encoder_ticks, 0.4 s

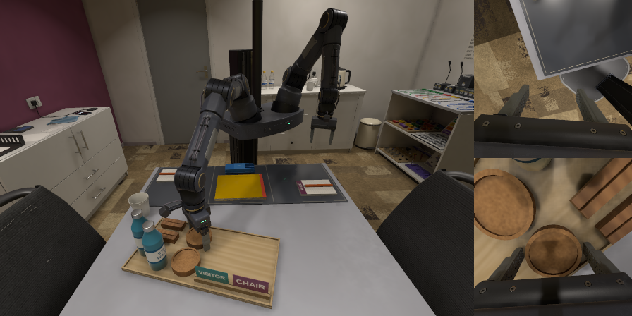R joints 39 70 -26 43 13 54 37, 464 -631 22, 0 0 -100, -100 -2 0, 97. L joints -28 47 -14 121 -25 21 -14, 364 95 133, -1 0 -100, -82 -57 1, 76. Torso joints 589. Base. Camera 982 -809 581, -74 49 -46, 56 83 -3
2495,2847,1749,2537,2201,2667,2469,97,1732,2581,1890,3422,1768,2292,1892,76,589,0,0,2048

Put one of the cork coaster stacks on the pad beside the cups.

2496,2847,1749,2538,2201,2667,2469,68,1732,2581,1890,3422,1768,2292,1892,76,589,0,0,2048
